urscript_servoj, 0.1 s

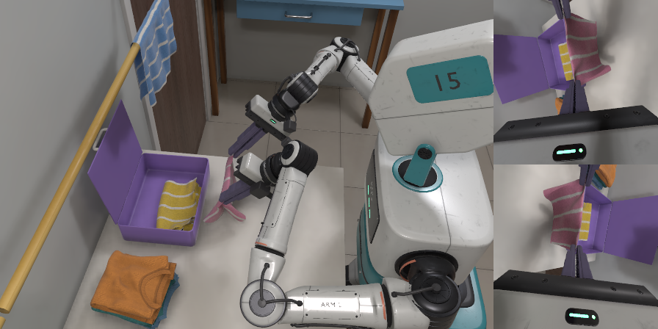R joints 94 62 -73 131 72 -80 -23, 484 -186 155, 64 19 -75, 76 0 65, 4. L joints 83 8 -64 113 -132 112 172, 482 -25 155, 65 -10 -76, -76 0 -65, 2. Torso joints 206. Base. Camera 337 663 1054, 9 -66 -74, -99 -13 0
servoj([1.6489, 1.0751, -1.2683, 2.2949, 1.2609, -1.3900, -0.4037]) # right
rq_move(247) # right
servoj([1.4444, 0.1437, -1.1176, 1.9651, -2.2994, 1.9546, 3.0080]) # left
rq_move(251) # left
set_torso([0.206])
set_base([0.000, 0.000, 0.0000])

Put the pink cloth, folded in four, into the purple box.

servoj([1.6263, 1.0756, -1.2818, 2.2954, 1.2357, -1.3735, -0.4010]) # right
rq_move(243) # right
servoj([1.4211, 0.1519, -1.1271, 1.9649, -2.3166, 1.9384, 3.0036]) # left
rq_move(255) # left
set_torso([0.205])
